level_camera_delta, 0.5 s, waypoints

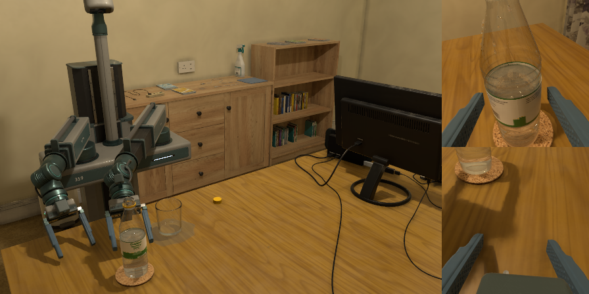R -411 645 914, 49 64 -59, -77 0 -64, 80. L -232 579 844, 33 37 -87, -93 1 -36, 80. Camera 671, 0 36 93, 100 1 0

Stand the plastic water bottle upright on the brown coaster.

R500500500 L468500582
